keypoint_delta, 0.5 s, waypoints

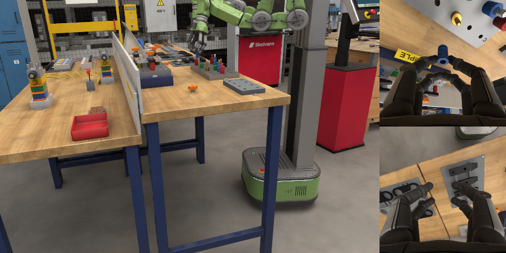R 48 154 2175, 0 100 0, 2 0 -100, 36, tips 18 -26 146, 18 26 147, -18 26 147, -18 -26 147. L 19 206 1612, -26 93 -27, 71 -1 -71, 15, tips 19 15 146, 18 -16 146, -18 -6 143, -18 5 143. Base. Camera 1225, -1 37 93, 100 4 0

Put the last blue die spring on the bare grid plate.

R500500501500501495500501504t500500501i500500500m500500500r500500500 L511499664508497494521497465t500487495i500519492m500509496r500492496 B500500500
